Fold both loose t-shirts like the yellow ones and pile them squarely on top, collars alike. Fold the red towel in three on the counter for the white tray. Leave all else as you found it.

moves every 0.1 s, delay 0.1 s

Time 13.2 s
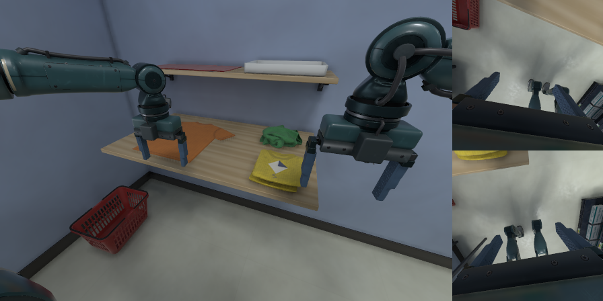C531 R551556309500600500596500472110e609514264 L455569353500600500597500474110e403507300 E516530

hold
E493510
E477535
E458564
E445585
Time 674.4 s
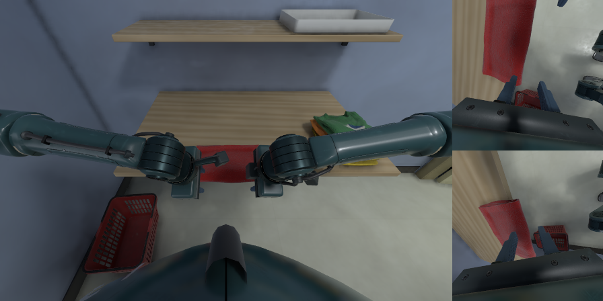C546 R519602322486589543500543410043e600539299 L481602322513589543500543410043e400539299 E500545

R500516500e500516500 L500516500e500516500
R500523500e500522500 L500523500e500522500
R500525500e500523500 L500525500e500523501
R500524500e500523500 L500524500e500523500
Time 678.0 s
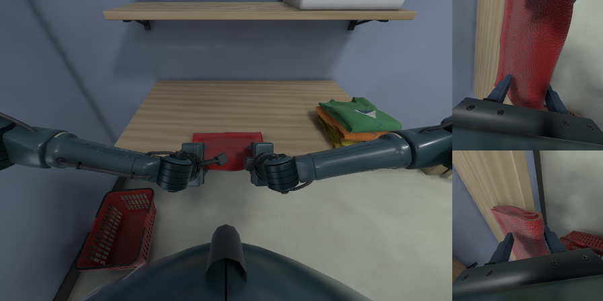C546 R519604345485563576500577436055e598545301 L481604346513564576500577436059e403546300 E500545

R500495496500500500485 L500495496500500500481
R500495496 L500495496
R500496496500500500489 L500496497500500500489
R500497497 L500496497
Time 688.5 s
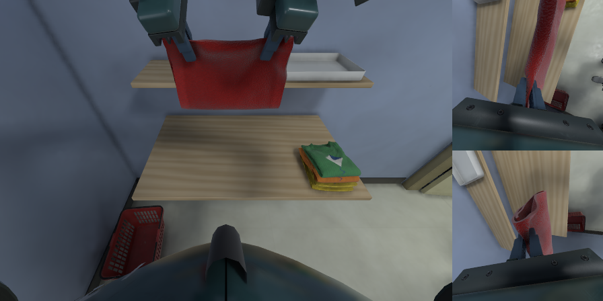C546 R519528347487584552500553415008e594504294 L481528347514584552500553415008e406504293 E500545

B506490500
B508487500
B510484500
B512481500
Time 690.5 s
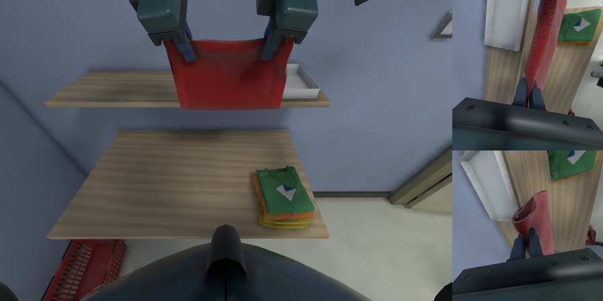C546 R519528347487584552500553415008e591504293 L481528347514584552500553415008e404504292 E500545

B523464500
B522466500
B521467500
B519470500
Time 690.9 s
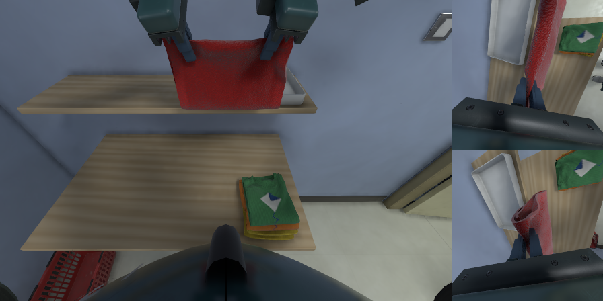C546 R519528347487584552500553415008e592504293 L481528347514584552500553415008e404504292 E500545

B518472500
B516475499
B514477499
B512480500
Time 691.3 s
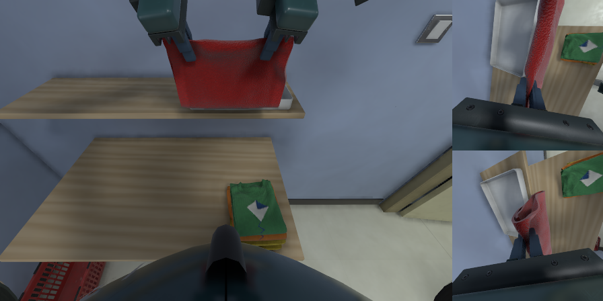C546 R519528347487584552500553415008e592504293 L481528347514584552500553415008e404504292 E500545

B511483500
B508487500
B506491500
B504494500
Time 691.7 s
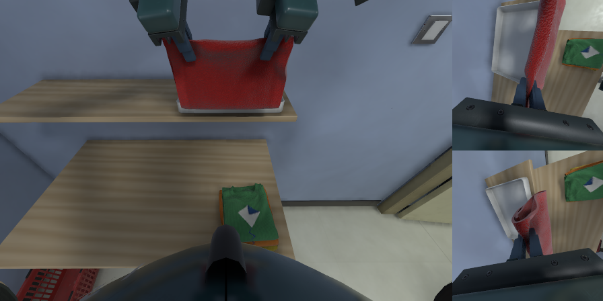C546 R519528347487584552500553415008e593504294 L481528347514584552500553415008e405504292 E500545

hold
L500500500
hold
hold
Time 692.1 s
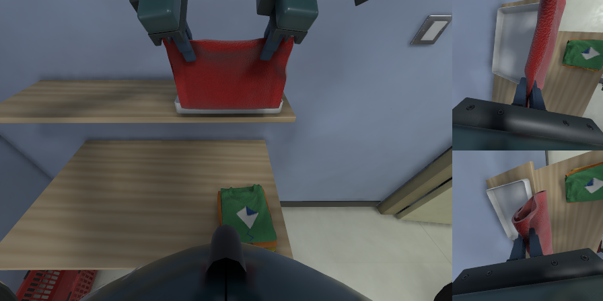C546 R519528347487584552500553415008e594504294 L481528347514584552500553415008e406504293 E500545

hold
hold
hold
hold
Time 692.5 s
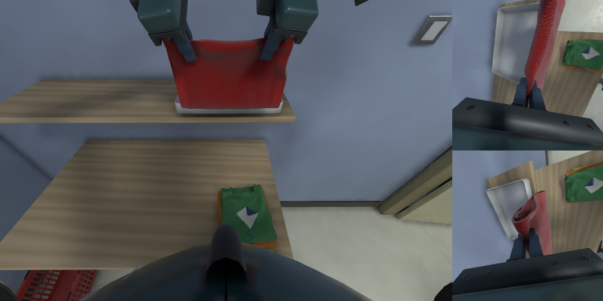C546 R519528347487584552500553415008e594504294 L481528347514584552500553415008e406504293 E500545

hold
hold
hold
hold
hold
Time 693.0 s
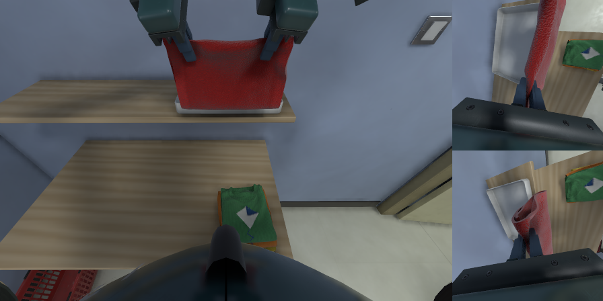C546 R519528347487584552500553415008e594504294 L481528347514584552500553415008e406504293 E500545

hold
hold
R500500503 L500500503
R500500507 L500500507
R500500512501500500500 L500500512501500500500
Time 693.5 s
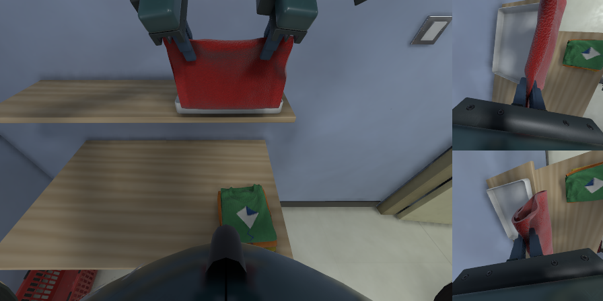C546 R519528348487584552500553415008e593504294 L481528348514584552500553415008e406504293 E500545

R500500516 L500500516
R500500520502500500500 L499500520502500500500
R499501522 L499500522
R499501523502499500500 L500500523502500500500
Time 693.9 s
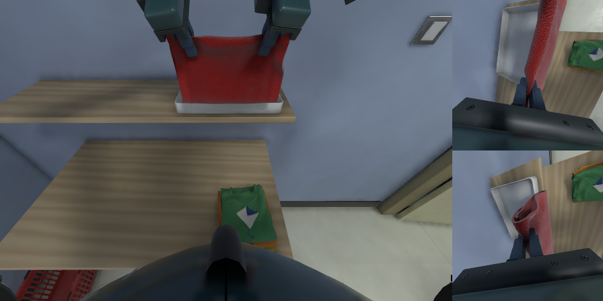C546 R519528355487583554500554416008e592505296 L481528355514583554500554416008e408505295 E500545

R500500523503499500500 L500500524502499500500
R500500523 L500500523502499500500
R500500523502500501500 L500499523503500500500
R500500523503500501500 L499500523503500500500e507500503
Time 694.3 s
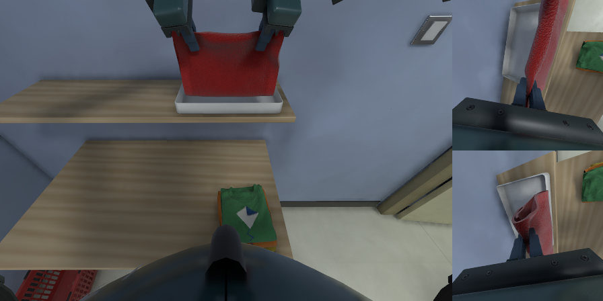C546 R518528365486582556501557418008e588506298 L481528365514582556501557417008e411507297 E500545

R500500522503500500500 L499500523503500500500
R500500522503500500500 L500499522503500500500
R500500522503500500500 L500500522503500500500
R500501523503500500500 L500500523503500500500
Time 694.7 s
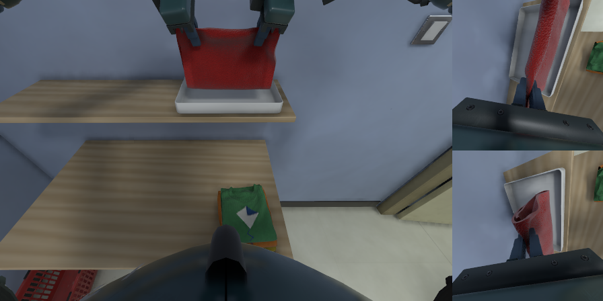C546 R518528375485579559501560420008e585508301 L481528375514579559500560420008e415507299 E500545

R500501523503500500500 L500500523503500500500
R500501523503500500500 L501500524504500500500
R500501524504500500500 L500501525504500500500
R500502525505500500500 L500502525505500500500
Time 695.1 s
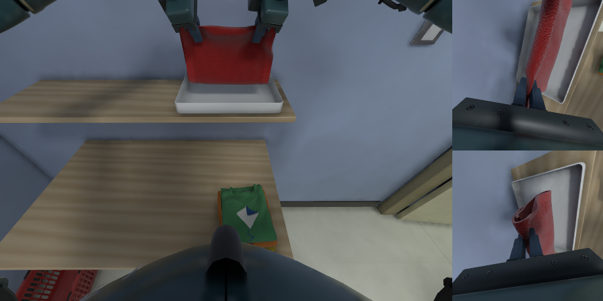C546 R518529385486577562501563422008e580509303 L481529385514577562500563422008e419509302 E500545

R500503525505500500500 L500503525505500500500
R500504524505500500500 L500504524505500500500
R500504524504500500500 L500504524505500500500e511503504
R500505522504500500500 L500505522504500500500
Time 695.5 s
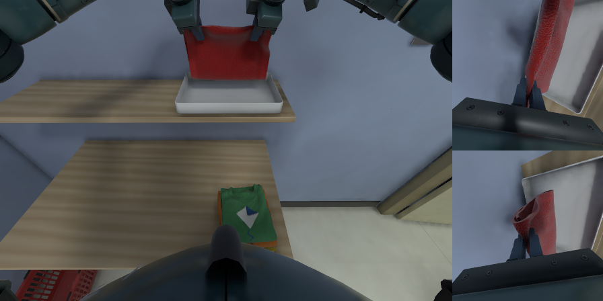C546 R518530395485573567501568427008e575512305 L480530395514573567500568426008e424512304 E500545

R500506520 L500505520503500500500
R501507518502500500500 L500507518
R500509516 L501508517502499500500
R500514515 L500513515
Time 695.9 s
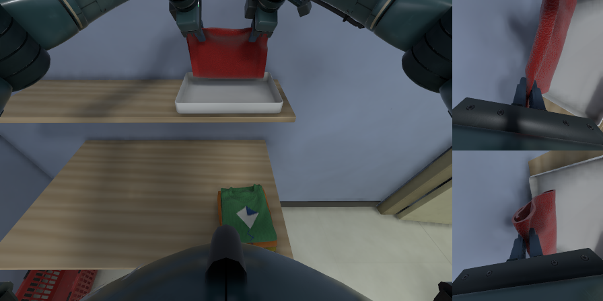C546 R518533404485571569501570429008e570514308 L480533404514571569500570428008e430514306 E500545

R500518513 L500518513501500500500
R500521509 L500521509
R500521504 L500521504
R500520496501500500500 L500520497
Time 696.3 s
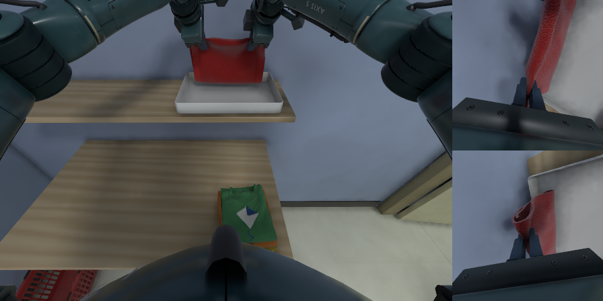C546 R518541409485571569501570429008e566519309 L480541408514570570500570429008e433518308 E500545

R500519490 L500520490
R500518487 L500519486500500500500e481504498
R500517486499500500500 L500517485499500500500e483502497
R500515486498500500500 L500514486498500500500e487501497
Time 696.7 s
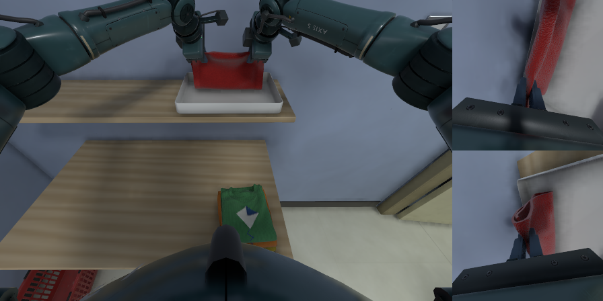C546 R518549405485570570501571429008e572522309 L480549405513570570500571429008e427522308 E500545

R500512486498500500500 L500513486498500500500
R500508489 L500509489
R500505492499500500500 L499506492499500500500
R500503496 L500502496
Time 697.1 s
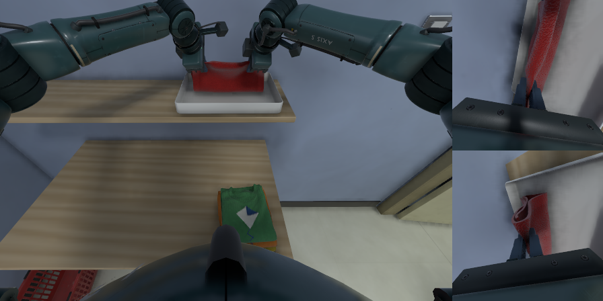C546 R518554399486572568501569428008e577523308 L480554399513572568500569428008e422522307 E500545

R500501498499500500500
L500500500
R500499500
hold
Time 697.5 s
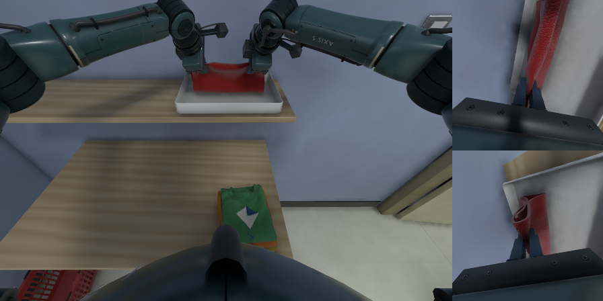C546 R518554399486573567501568427008e578523308 L480554399513572568500568427008e422522307 E500545

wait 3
R500497502 L500497501
R500494503501500500500 L500494503
R500491505502500500500 L500490506501500500500
R500488508502500500500 L500488507502500500500
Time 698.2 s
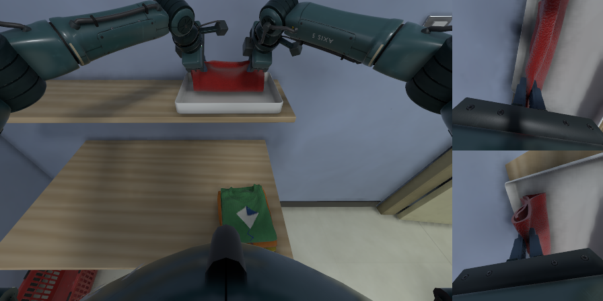C546 R518553400486572568501569427008e577523308 L480553400513572568500568427008e422522307 E500545

R500487510502500500500 L500487509503500500500
R499487512503501500500 L500487512503500500500
R499489513503501500500 L500488514503500500500
R500490515503500500500 L500490515503500500500
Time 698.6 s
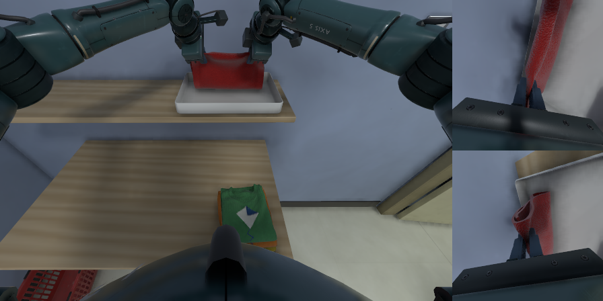C546 R518547404486570570500571430008e574521309 L480548404513570570500571429008e425521307 E500545

R501492517504500500500 L500492517504500500500
R500494519504500500500 L500493519504500500500
R500495519503500500500 L500495519503500500500
R500496516503500500500 L500496516503500500500
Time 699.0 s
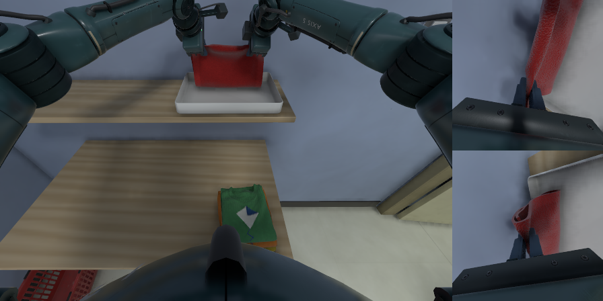C546 R518544412486566573500574433008e568521310 L480544411514567573500574433008e431521309 E500545

R500499509 L500499510
R500501503 L500501503
R500504500 L500504500
R500507498 L500507499
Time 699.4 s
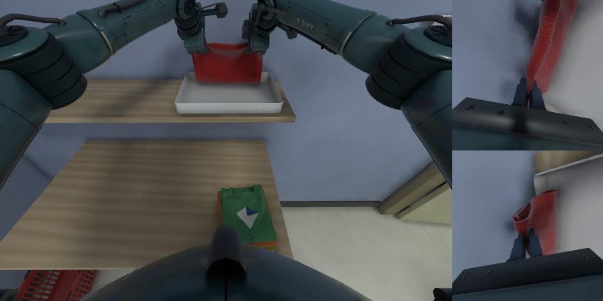C546 R518544415486565575500575434008e563522310 L480544414514566574500575434008e436522310 E500545

R500510497 L500510497
R500510495 L500511495
R500511491499500500500 L500511491499500500500
R500512488497500500500 L499511487497500500500e487498498
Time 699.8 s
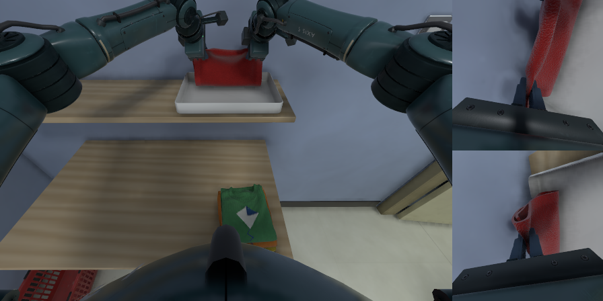C546 R518548413486565575500575434008e566524310 L480549413513566574500575434008e433524309 E500545

R500513485496500500500 L500513484496500500500
R500513483496500500500 L500513483497500500500
R500513483497500500500 L500514483497500500500
R500512485497500500500 L500512485496500500500
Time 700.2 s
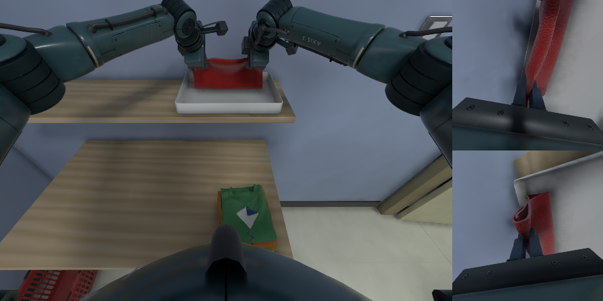C546 R518554407486569571500572430008e572525310 L480554406513569571500572430008e427524309 E500545

R500512486496500500500 L500512485496500500500
R500512486495500501500 L500512485496500500500
R500512485495500500500 L499512485495500500500
R500511485495500500500 L500512485495500500500
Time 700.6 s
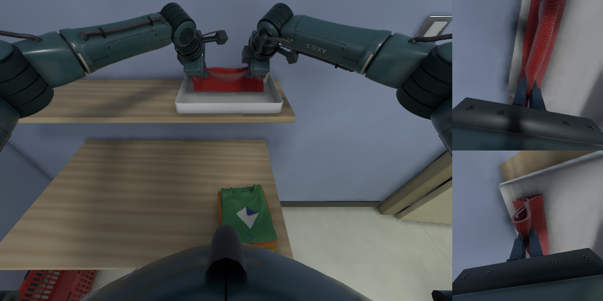C546 R518559400486573567500568426008e576526309 L480559400513573567500568426008e423525308 E500545

R500512485495500500500 L500512485495500499500
R500512485495500500500e506498498 L500512485495500500500
R499513485495500500500 L500512485495500500500
R500512485496500500500 L500512485495500500500
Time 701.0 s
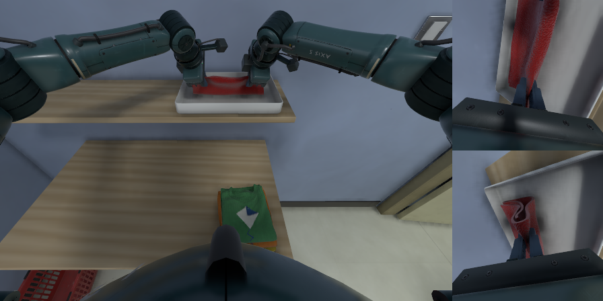C546 R518564394486577562500562422008e579526308 L480564393513577562501562422008e420526307 E500545

R500512485495500500500 L500513485494500500500e495500498
R500512486495500500500 L501512485494501500500
R500511487495500500500 L500511487495500500500
R500510489495500500500 L499510489496500500500
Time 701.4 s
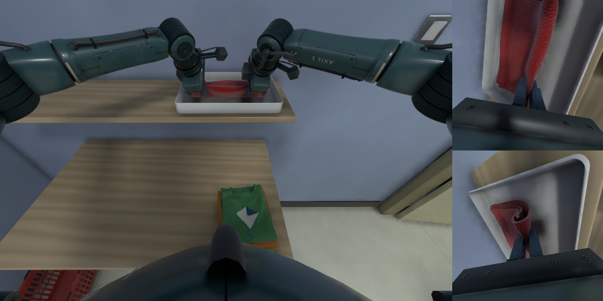C546 R518569388486581557500557418008e582526307 L480569387514582556500556417008e417526306 E500545

R500508492496500500500 L499509492496500500500
R500507495 L500506495497500500500
R500504498498500500500 L501503498
hold
